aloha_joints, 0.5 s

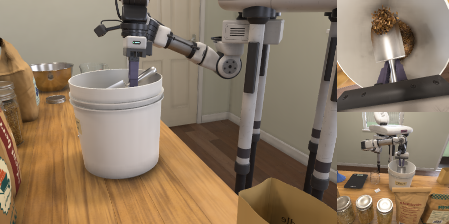R joints -30 112 -76 85 107 -98 -97, 360 540 213, 0 13 -99, 60 -79 -10, 17. Torso joints 622. Camera -15 1154 387, 38 -86 -33, -91 -41 -1
[-0.532, 1.955, -1.331, 1.483, 1.874, -1.714, -1.688, 0.15, 0.622]

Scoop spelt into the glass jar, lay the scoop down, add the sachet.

[-0.527, 2.021, -1.316, 1.480, 1.813, -1.702, -1.704, 0.00, 0.622]
